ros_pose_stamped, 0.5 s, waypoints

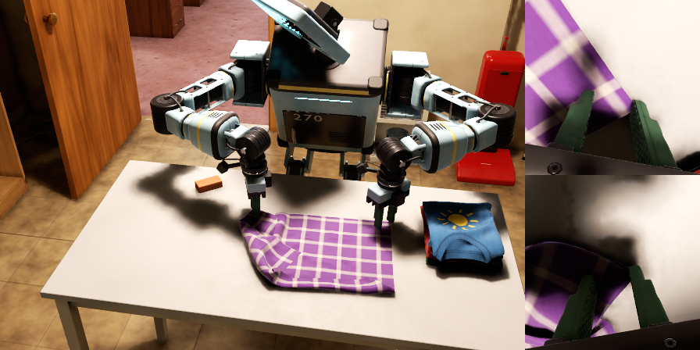R 512 -148 840, 0 1 -100, -95 -30 -1, 33. L 503 204 837, 0 0 -100, -71 71 0, 36. Base. Camera 1748 111 1813, -81 -16 -56, -18 98 -1
right_pose: {position: {x: 0.5117, y: -0.1477, z: 0.8399}, orientation: {x: -0.808, y: 0.590, z: 0.001, w: 0.005}}
right_gripper: {position: 0.0327}
left_pose: {position: {x: 0.5032, y: 0.2035, z: 0.8372}, orientation: {x: 0.382, y: -0.924, z: 0.002, w: 0.001}}
left_gripper: {position: 0.0364}
base: {forward: 0.0000, left: 0.0000, turn_left: 0.000}

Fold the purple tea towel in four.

right_pose: {position: {x: 0.5116, y: -0.1476, z: 0.8326}, orientation: {x: -0.808, y: 0.590, z: 0.001, w: 0.005}}
left_pose: {position: {x: 0.5033, y: 0.2035, z: 0.8305}, orientation: {x: 0.382, y: -0.924, z: 0.002, w: 0.001}}
base: {forward: 0.0001, left: -0.0002, turn_left: 0.000}
